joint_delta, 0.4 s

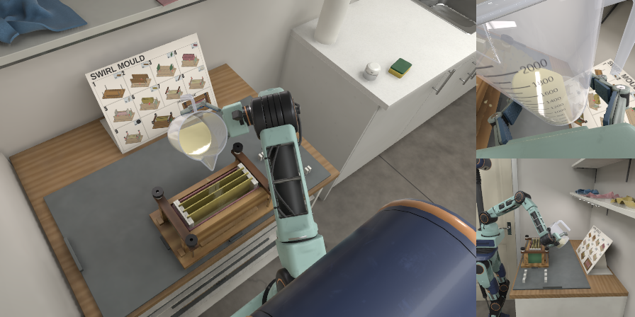R joints 20 57 -21 85 -95 -94 -11, 611 -81 184, 41 86 -31, 71 -8 70, 128. Torso joints 448. Base. Camera -1 267 1052, 42 -39 -82, -60 -80 8

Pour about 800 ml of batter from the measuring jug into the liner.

R496507498500509483443492 B500500500
